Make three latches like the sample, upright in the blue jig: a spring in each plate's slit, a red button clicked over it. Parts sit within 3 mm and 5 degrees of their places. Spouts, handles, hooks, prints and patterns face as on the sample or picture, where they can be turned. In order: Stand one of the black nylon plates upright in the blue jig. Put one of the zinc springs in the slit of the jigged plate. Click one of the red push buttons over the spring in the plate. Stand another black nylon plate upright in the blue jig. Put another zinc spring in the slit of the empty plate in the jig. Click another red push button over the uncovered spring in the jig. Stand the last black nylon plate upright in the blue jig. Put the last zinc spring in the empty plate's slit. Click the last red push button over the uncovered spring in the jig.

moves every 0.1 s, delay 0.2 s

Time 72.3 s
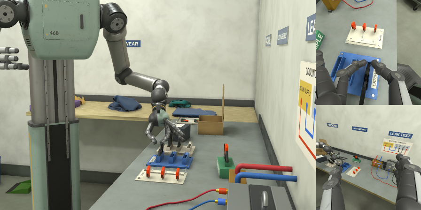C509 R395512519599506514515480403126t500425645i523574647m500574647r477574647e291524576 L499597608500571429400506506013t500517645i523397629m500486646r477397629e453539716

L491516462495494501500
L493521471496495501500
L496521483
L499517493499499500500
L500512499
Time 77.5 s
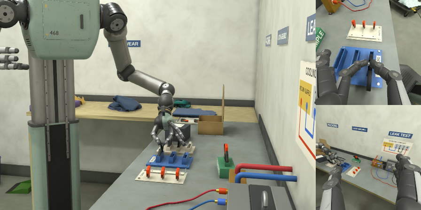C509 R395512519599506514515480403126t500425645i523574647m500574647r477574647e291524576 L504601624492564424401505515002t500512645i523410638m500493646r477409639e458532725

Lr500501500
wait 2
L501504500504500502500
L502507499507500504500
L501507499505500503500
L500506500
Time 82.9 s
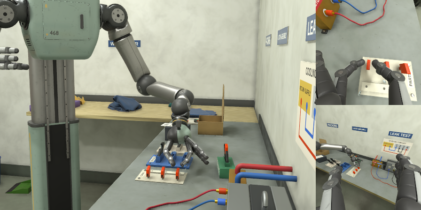C509 R395512520599506514515480403126t500425645i523574647m500574647r477574647e291524576 L518605563492577436402504518016t500518645i523397629m500484647r477398630e487544674

hold
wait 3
L500505502
L501511503
L500515503
L500515502
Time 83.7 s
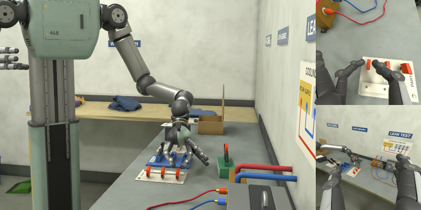C509 R395512519599506514515480403126t500425645i523574647m500574647r477574647e291524576 L518607563492577436402504518016t500518645i523397629m500484647r477398630e486544674

L500511501
L500506501
hold
L500500501
L500499501500501500500
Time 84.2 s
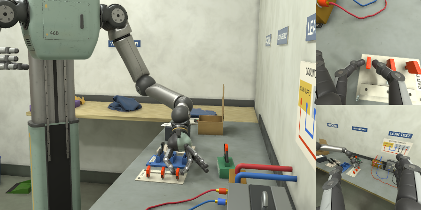C509 R395512519599506514515480403126t500425645i523574647m500574647r477574647e291524576 L518612564492577436402504518016t500518645i523397629m500484647r477398630e486544673

hold
hold
Lt500497500m500502500
Lt500494500m500505500
hold
Lt500494500m500505500
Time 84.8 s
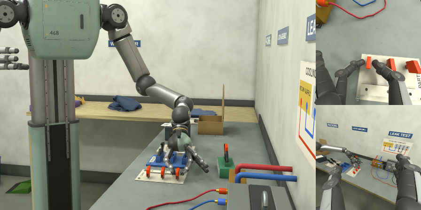C509 R395512519599506514515480403126t500425645i523574647m500574647r477574647e291524576 L518612564491577436402504519014t500517645i523397629m500485647r477398630e486544673

Lt500499500m500505500
Lt500498499m500501499
Lt500488494i500503502m500517492r500502502
Lt500477488i500506505m500531481r500506505
Lt500470482i500506505m500540471
L500494501i500506505m500539472r500506505
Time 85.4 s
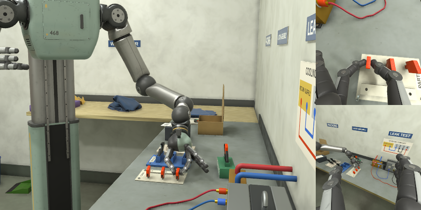C509 R395512519599506514515480403126t500425645i523574647m500574647r477574647e291524576 L518612564491577436402504519004t500512645i523399630m500490646r477398630e486544673

L500487501t500472483i500506505r500506505
L500478501i500507505r500507505
L499473504t500473484i500507504
L493473519i500507504r500504503
L487477535i500507504r500505503
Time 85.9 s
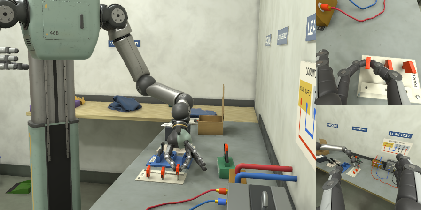C509 R395512519599506514515480403126t500425645i523574647m500574647r477574647e291524576 L518605564492577436402504518002t500511644i523408638m500490646r477408638e487544675

L483483546499499500500i500507504r500505503
L482489550i500507504r500502501
L481494549i500506503r500502501
L481495550500500500500i500505502r500503501
L482495550500500499500
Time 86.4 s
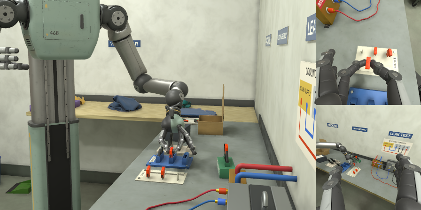C509 R395512520599506514515480403126t500425645i523574647m500574647r477574647e291524576 L511596584493576436402505517002t500511644i523418643m500490646r477414641e479542698

L483495548r500503502
L486498547r500504502
L490501543
L496504533r500502501
L500505523r500501500
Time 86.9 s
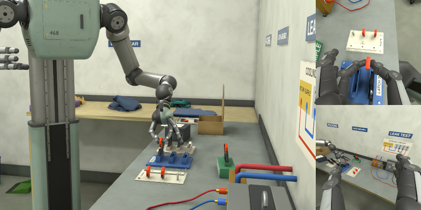C509 R395512520599506514515480403126t500425645i523574647m500574647r477574647e291524576 L502594610494576436402506517002t500511644i523422645m500490646r477419644e466534720

L502505513
L502503507
Lr500502501
L500500502
hold
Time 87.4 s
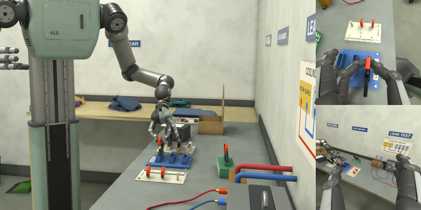C509 R395512519599506514515480403126t500425645i523574647m500574647r477574647e291524576 L502596619493576436402506517002t500511644i523422645m500490646r477421644e464531724

hold
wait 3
L500501503500500499500
L500503506
L500504508499500499500
L501504508
